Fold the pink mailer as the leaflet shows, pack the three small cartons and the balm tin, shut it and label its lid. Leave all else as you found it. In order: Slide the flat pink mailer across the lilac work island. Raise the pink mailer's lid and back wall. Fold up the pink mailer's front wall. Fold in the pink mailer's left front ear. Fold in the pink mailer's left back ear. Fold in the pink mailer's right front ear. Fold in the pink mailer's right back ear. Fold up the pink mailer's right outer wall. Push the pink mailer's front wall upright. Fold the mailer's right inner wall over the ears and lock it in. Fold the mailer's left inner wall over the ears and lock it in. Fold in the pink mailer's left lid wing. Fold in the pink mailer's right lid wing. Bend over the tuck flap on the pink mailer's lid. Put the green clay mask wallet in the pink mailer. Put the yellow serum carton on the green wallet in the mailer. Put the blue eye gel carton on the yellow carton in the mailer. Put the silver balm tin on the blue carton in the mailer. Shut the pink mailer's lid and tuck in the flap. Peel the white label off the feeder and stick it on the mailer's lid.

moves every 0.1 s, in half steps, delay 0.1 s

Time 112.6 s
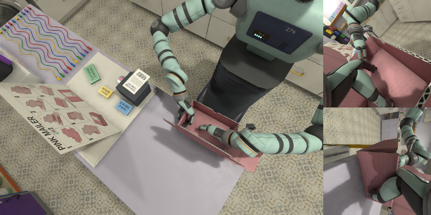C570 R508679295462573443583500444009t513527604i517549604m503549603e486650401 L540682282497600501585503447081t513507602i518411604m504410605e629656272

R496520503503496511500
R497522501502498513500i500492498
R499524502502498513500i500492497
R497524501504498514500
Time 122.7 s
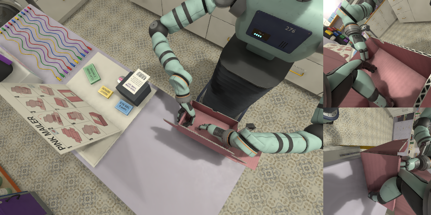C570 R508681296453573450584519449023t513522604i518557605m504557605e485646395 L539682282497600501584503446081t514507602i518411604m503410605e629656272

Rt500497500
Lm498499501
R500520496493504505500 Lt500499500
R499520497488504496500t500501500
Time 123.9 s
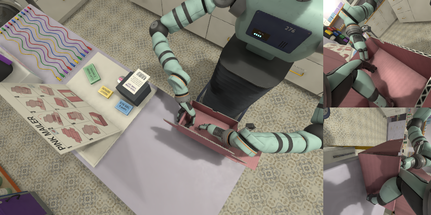C570 R509681295459574447585509447027t513519605i518558605m504558605e485648397 L539682282498600501584502446081t514507602i518411604m503411605e629656272

R493522501
Lm498499501
R496522498
R503522495
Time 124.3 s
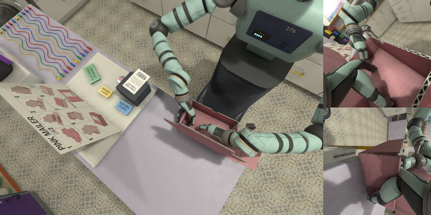C570 R509681295458574448584510447025t512520605i518558605m504558605e485648397 L540682282498600501584502446081t514506602i518411604m503409605e629656272

R506522492
hold
hold
Lm498499501
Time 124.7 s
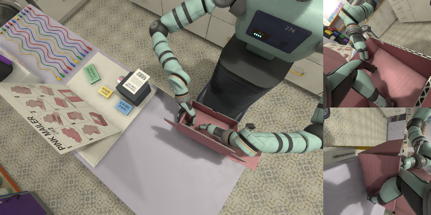C570 R509681295459574447585509448026t512520605i518558605m504558605e485648397 L539682282497600501584502446081t514507602i518411604m503411605e629656272

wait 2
Rt501501499
hold
Lt500499500m498498501
Lm498498502
hold
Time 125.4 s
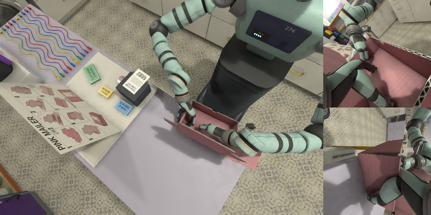C570 R509681295460574447585509448026t513520604i518558605m504558605e485648397 L539682282497600501584502446081t514507602i518411604m503411605e629656272

Lt499499500
Rt500501501 Lt499503502
Lt499504501
Lm499498500
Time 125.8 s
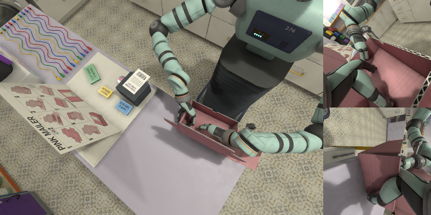C570 R509681295460574447585509448026t513520604i518558605m504558605e485648397 L539682282497600501584503446081t513508604i518411604m503411606e629656272

hold
R500518496494504506500t501499500i500503500m500503500
R490504502490500502500 Lm499498500
R483496507485496494500t501498500e501510532 Lt499501500
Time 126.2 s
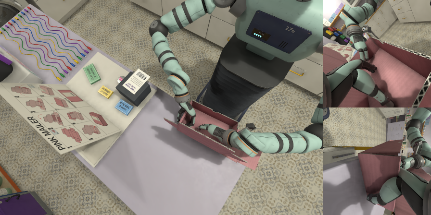C570 R509680295461575446585507448029t513518605i518560606m504560605e485647399 L540682282497600501584503446081t513510603i518411604m504410606e629656272

R484494505483498489500 Lm498499500
R486500506486502488500t500499500
R491512504 Lt499503499m498501501
R495522504496498500500t499500500 Lm498502501
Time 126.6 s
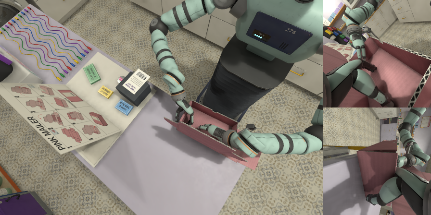C570 R507679295467573440586496448032t513517605i518561606m504561606e485649403 L540682282498600501584502446081t513509604i518411604m504408605e629656272

R495526504 Lm498503501
R494528503 Lt500504499
R495528502 Lm499504501
R497526501 Lm499505501
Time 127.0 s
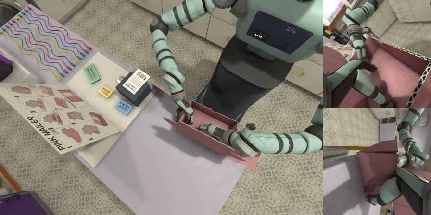C570 R508680295468574441586495448032t513517605i518561606m504561606e485649402 L540682282498600501584502446081t512509604i518411604m503407604e628656272

Lm499505502
R492522502 Lt500503499m499505502
R488524505 Lt500503499m499505502
R487524507 Lm499506502
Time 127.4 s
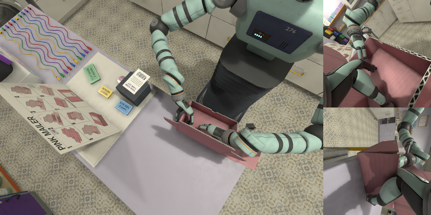C570 R508680295469574441586495449032t513517605i518561606m504561606e485649402 L540682282498600501584503446081t512511603i518411604m503408605e628656272

hold
R489524503 Lm500508502
R495524502
R497524501 Lt501503499m500509502
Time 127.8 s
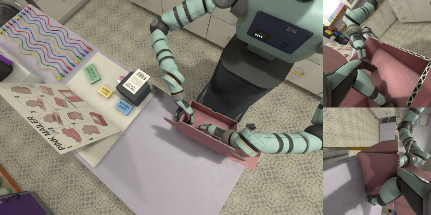C570 R508680295468574442585496448032t513517605i518561606m504561606e485649402 L540682282498600501584502446081t512511603i518411604m503408605e628656272

Lm500509502
Lm500509502
hold
Lm500510502
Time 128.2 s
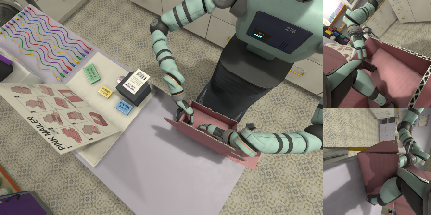C570 R508680295469574441586495448032t513517605i518561606m504561606e485649402 L539682282497600501584503446081t513512603i518411604m503409605e628656272

Lm500510503
Lt501501499
R495518502493498505500t500501500i500499500m500499500 Lm500511503
R493504501496498512500
R493492501497498514500 L501498498t500493502i500506501m500510501
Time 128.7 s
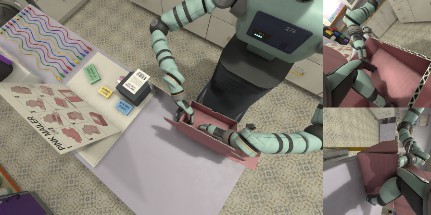C570 R508680295467574442586498449031t513518605i518561605m504561605e485648401 L539682282497600501584503446081t513512602i518411604m504409605e629656272

R496484500 L503462499m500507500
R499482502 L504422500t500489502i500509501m500509500
R503486504 L508400506t500487501i500511500m500510499
L521400507t500487500i500511500m500512500
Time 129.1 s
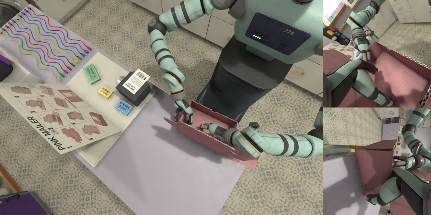C570 R507677295464572441586501449030t513518605i518560605m504560605e484647402 L540668282499600500584501446067t513500605i518422605m504420605e628647267

L546416495t500496500i500502500m500501500
L569440478503498504500t501481499i500512500m500506500e556478480
L587466465509492516500t500498500i500503500m500503500e596516494
L598488464514486528500t500487498i500509499m500506499e626546510
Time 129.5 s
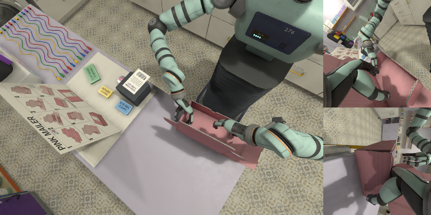C570 R507677295465572440586500449030t513518605i518560605m504560605e485647402 L553655278493600502586507449043t513486605i518433606m504428605e641643263

L605506472516484534500t499506500i500497500m500501500e637564532
L603524485518482534500e634576558
L595544505518482534500e626588587
R501500503 L587558519518484534500e612594614
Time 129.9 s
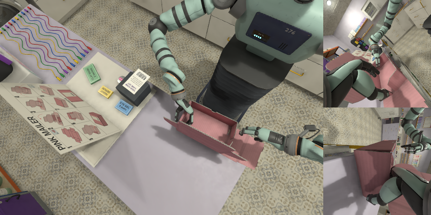C570 R507677295464572440586501449030t513518605i518560605m504560605e484647402 L574659275466593512586536463049t512491605i518430606m504429605e671659276

L583564526517484536500e595592637
L571556524514484530500e569572630
L538532514
L510510503501496503500
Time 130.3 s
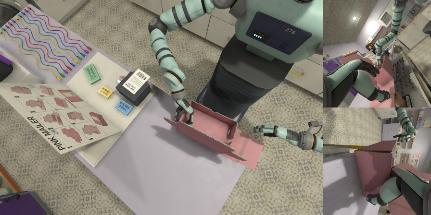C570 R507677295464572440586501449030t513518605i518560605m504560605e484647402 L587669280447583516579556475050t512492605i518430606m504429605e686673299

hold
hold
hold
hold
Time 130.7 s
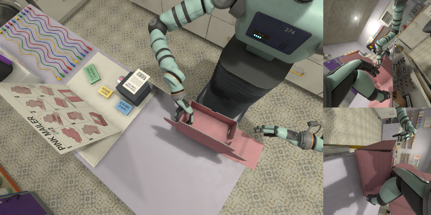C570 R507677295464572440586501449030t513518605i518560605m504560605e484647402 L587670280447583515580556476050t512492605i518430606m504429605e686673300

R503496504 L503498504
hold
hold
R508486511510498494500t500499500i500501500m500501500 L502498501
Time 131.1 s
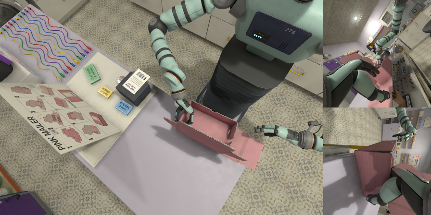C570 R507677295464572440586501449030t513518605i518560605m504560605e484647402 L587670280447583515580556476050t512492605i518430606m504429605e686673300

R514472521521498486500t500494500i500507500m500507500
R515454524534500479500t500488500i500512500m500512500
R514442521540500476500t500484500i500516500m500516500
R509458514526500485500t500482500i500517500m500517500 Le523468478
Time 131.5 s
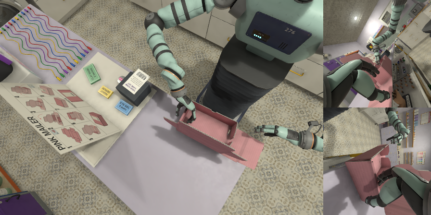C570 R510668300476587458586500450052t513508605i518572606m504572606e481635398 L587670280447583515580556476050t512492605i518430606m504429605e686673300

Rt500482499i500516499m500518500 Le546432456
R501494503t500488498i500511498 L501498503e547418450
Rm500507499 L501498503502500501500e537414452
L501496503e526414455
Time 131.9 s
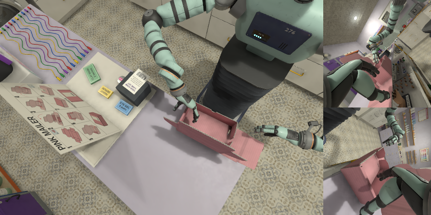C570 R511666301477590462586500450081t512491603i518587605m504589606e480633397 L587670280447583516580556476050t512492605i518430606m504429605e696656290

Le517416459
Le508422464
R502496501503500499500 L501500503500498504500e504440475
R513474498514500491500 L506520519504484527500e522538544
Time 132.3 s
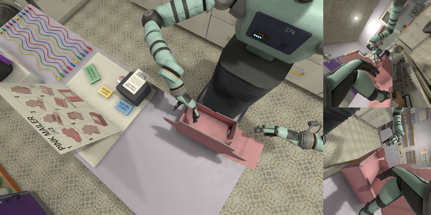C570 R511666301478590463586501450081t512490603i518585605m504590605e480632396 L587670280445582515579557477050t512492605i518430606m504429605e699639283

R524448493525502484500 L512542536506468553500e531654646
R539456482530502482500 L520552540505458566500e501702727
R546480473530502482500 L520554538505456566500e448676763
R545508467531502480500 L505560530501452557500e401624742
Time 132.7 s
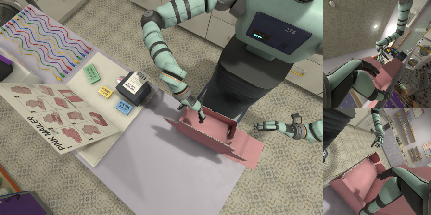C570 R519659297490598483586500448081t512490603i518585605m504590605e482625383 L590680287413549498549587499050t512492605i518430606m504429605e698675327

R538532466531504480500 L480566516494448542500
R528554472522502484500 L468570510490446531500
R517564484508500493500 L466570509491446529500e358520610
R510568494 L463550489493460521500e406516532
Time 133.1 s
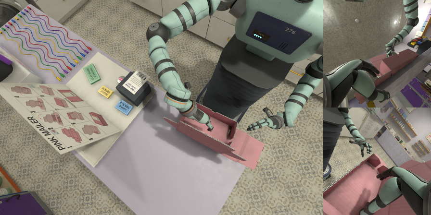C570 R525670292500600500585500447081t512490603i518585605m504590605e487630372 L585695288411521459520598508050t512492605i518430606m504429605e668686362

R508568498 L460522456e455522458
R506556497 L472496451e487518448
R504536497 L494472474502502496500
R503520504 L503460495503504495500
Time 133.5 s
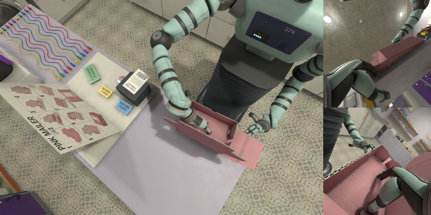C570 R526682291501600499585499448081t513490603i518585605m504590605e489637372 L579696280414519453517598508050t512492605i518430606m504430605e663689355

R502510505i500504499 L503456504503504495500
Rt501500500i500505498m500500501 L500458500504510493500
R499508502504500502500i501505498 L498460495505520491500m499498500
Ri501505498 L498460495507524488500m499497500
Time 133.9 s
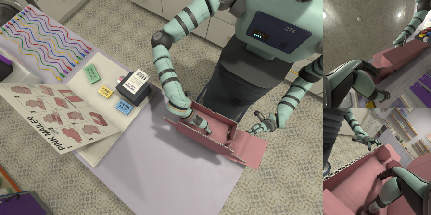C570 R526682291501600498585498447081t512490603i517587605m503590604e489638372 L579687280411525462523597509049t512492605i518430606m504432605e672689350

Rm501499502 L495460497506524485500
Rt502500500i500503499 L485438490503538477500m500497500e568470360
Ri500501500m501499502 L473402474505558464500i500497500m500499500e574424263
R502510501 L455392469504566459500m500501500e537376223
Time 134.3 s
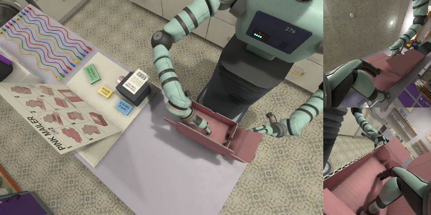C570 R526682291501600498585498447081t512490603i518589604m503591605e489638372 L575673278410543491543590503049t512492605i517432606m503428605e687680316

Rt503499500 L427412470500566462500i501496500e462368257
L417440474493556467500
L430470478485538476500i500496499
Rt501501500 L448492483479526484500
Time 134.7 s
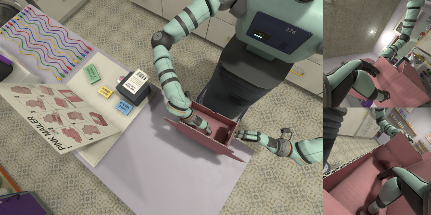C570 R526682291502600498585497447081t513489603i518589604m504589605e489638372 L560661273427565522560576477050t512492605i518430605m503429605e674657276

L458506485475522487500
L462512486472516485500i500498500
Rt502501500 L468512492471510482500
Rt502502500 L478512495469504481500i500501501
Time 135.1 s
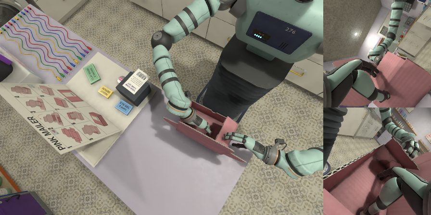C570 R526682291502600498585497447081t513489603i518589604m504589605e489638372 L552664270438577517564562455052t512492605i518426605m503429605e662651268

Rm500500501 L484514496467502480500
Rt503502500 L488516498470496480500t500496500i500506501m500505500
Rt503503501 L494520503475486480500i500505500
Rt503505501 L501522507476480481500t500496500m500505500e497448480
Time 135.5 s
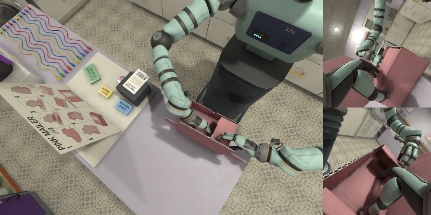C570 R526682291502600498585498447081t514490602i518589604m503590605e489638372 L549669269451587497574540446047t512490605i518428606m503433605e659641263

Rt502505501 L502520508477480483500t500496500i500504500m500505500e495452484
Rt501505501 L502516508481482485500t500496500i500499500m501500500e490470490
L503514504484490487500t500496500m500499500e487486495
Rm500498501 L503514499489496487500t500496500
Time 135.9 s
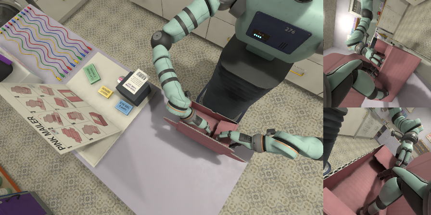C570 R526682291501600498585498447081t514491603i518589604m503591605e489637372 L550673270462590478584523451042t513485605i518429605m503433605e658634261

L503512499490500488500t500496500
L503512499490500488500t500496500
Rt500503501 L504510497490500488500t500496500
Rm501498501 L504510497490500488500t500496500m501500500
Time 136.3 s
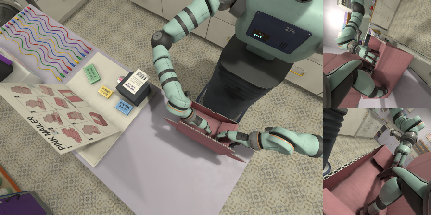C570 R526682291501600499585498447081t514491603i518589604m503590605e489637372 L551676270470591471586512450038t513481605i518428605m503433605e655633260

L503508499491500486500t500496500
Rm501498501 L503506499492500485500t500496500
R501510503 L503506499492500485500t500496500
Rt500503500 L503506499494500486500t500496500
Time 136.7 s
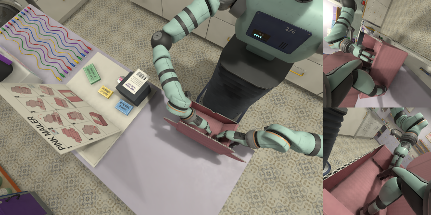C570 R526682291501600499585498447081t514491603i518589604m503590605e489637372 L552678269480592465586500449034t513476605i518428605m504432605e651631260

Rt499503500m501498501 L504506497494498486500t500497500
L502504496495500488500t500496500
Lt500496500
L503498499503500504500t500496500
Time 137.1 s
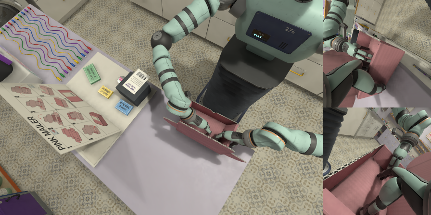C570 R526682291501600499585498447081t514491603i518589604m503591605e489637372 L552679269487592463586492449030t513472605i518428605m504432605e648629259

Rm501496502 L504498500509500514500t500496500
L505496498513500523500t501490496i499508500m500504499
L506496497515500526500t503477489i499518498m500510498
L504496497516500529500t505466479i499526495m500516496
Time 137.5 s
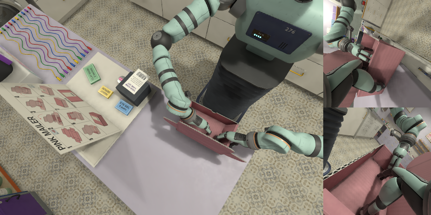C570 R526682291501600498585498447081t514492603i518589604m504590605e489637372 L553679269474592471586509450021t513467604i517434605m504434605e655633260

Rt499502500 L503494499516500529500
L502492501513500523500t505467480i500522494m500513496
L498490504507500513500m500512496
Lt505470482m500510497
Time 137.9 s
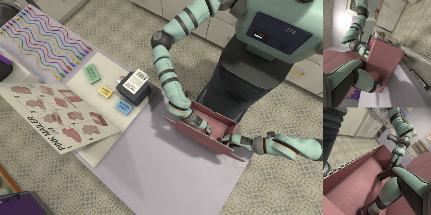C570 R527682291502600498585498447081t513493602i518589604m504588606e489638372 L553679268460589479583526451005t513462602i518446603m504444603e662636262

Rm500500501 L494488506501500503500t505469480
Lt505468480i499510497
Rm500501501 L497490505m500507498
hold
Rm500502501
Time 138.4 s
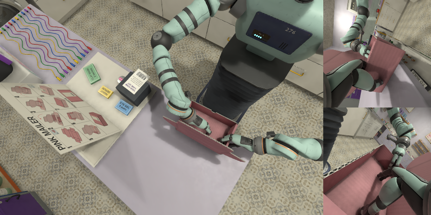C570 R526682291501600498585498447081t513493602i518589604m504588606e489637373 L553679268460589478584525452004t513461603i518446604m503443604e662636262

Rt499501500 Li499512496
Rm500503500
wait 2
Rm500503500
Rm500504500
Rm500504501
hold
Rm500505501
Rt500501500
hold
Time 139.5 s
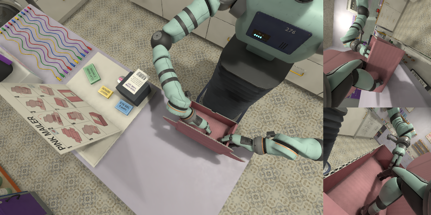C570 R526682291502600498585498447081t513493602i518589604m503588606e489637373 L553679268460589478584525452004t513462603i518446604m503444604e661636262

Rm500506500
hold
hold
hold
Rm500507499
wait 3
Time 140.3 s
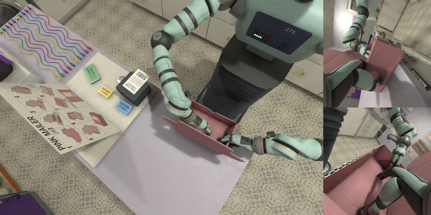C570 R526682291501600499585499447081t513493602i518589604m503593605e489637372 L553679268460589478584525452004t513461603i518446604m503443604e661636262

Rm500501500
Rm500499501
Rt501501501m500498501 Lt504470480m500508497
Rm500496501
Rm500496501
Rm500495501
Rm500495502
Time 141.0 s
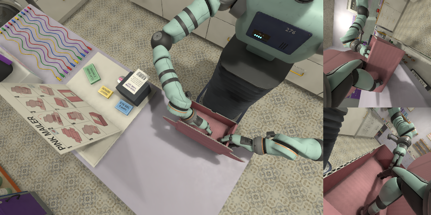C570 R527682291500600499585499447081t513492603i518589604m503594604e489637372 L553679268460589478584526452004t513461603i517446604m503443604e661636262

Rm500494502
Rm500493502
Rt500502500
Rm500492502
Rm500491502 L499492506498502499500
L502494505490504490500
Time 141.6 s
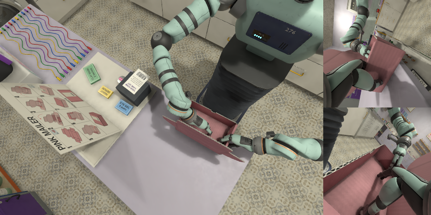C570 R527682291501600499585499447081t513492602i518589604m503593604e489637372 L553679268461589478584524452004t513461603i517445604m503443604e661636262

Rm501490502 L503496506483506482500
Rm500490503 L502498505479504475500t504469480i500516494m501512495
Rm500490503 L498500504478502473500t503474485i500513495m501511496
L495500504480500474500t502478488i500511496m501509497
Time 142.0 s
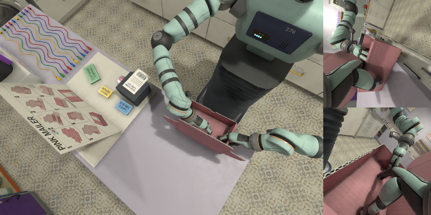C570 R527682291501600499585498447081t513492602i518589604m504591605e489637372 L553679268476591465585502447003t513459603i518444604m503443604e654631260

Rm500490502 L498502504481500476500t502474485i499514496m500510497
Rm500489502 L499502502484500483500t503471481i499516495m500510497
L499504502490500490500t503469479i499517494
hold
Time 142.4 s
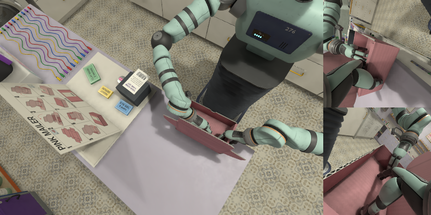C570 R527682291501600499585498447081t513492602i518589604m504590605e489637372 L553678268487588454584485448003t513460603i517444604m503444603e648629259

Rt499502500
hold
hold
hold
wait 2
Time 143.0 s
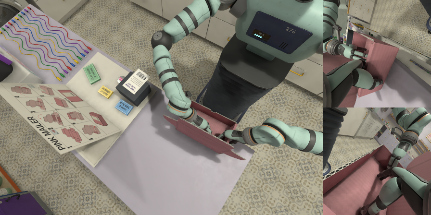C570 R527682291501600499585498447081t513493602i518589604m504589605e489638372 L553678268487588454584485448003t513460603i516444604m503444603e648629259

Rt501501500
hold
hold
Rm499492502
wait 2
L503504499490500506500t501472482i501515495m501509497
